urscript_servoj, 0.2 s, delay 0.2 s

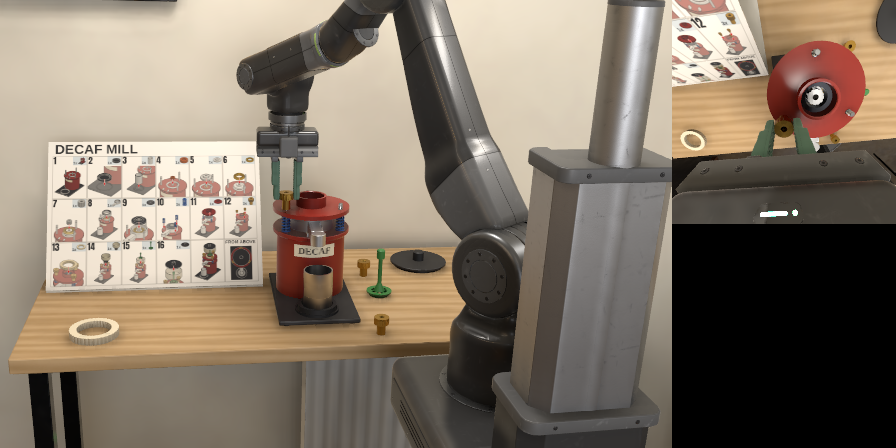R joints -33 38 73 0 68 36, 553 244 216, 0 0 -100, -5 -100 0, 26. Torso joints 491. Base. Camera -926 435 652, 93 -18 -32, -18 -98 3
servoj([-0.5776, 0.6712, 1.2748, 0.0020, 1.1945, 0.6283])
rq_move(195)
set_torso([0.491])
set_base([0.000, 0.000, 0.0000])

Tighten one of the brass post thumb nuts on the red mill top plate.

servoj([-0.5779, 0.6718, 1.2738, 0.0013, 1.1949, 1.4890])
rq_move(217)
set_base([0.000, 0.000, -0.0002])
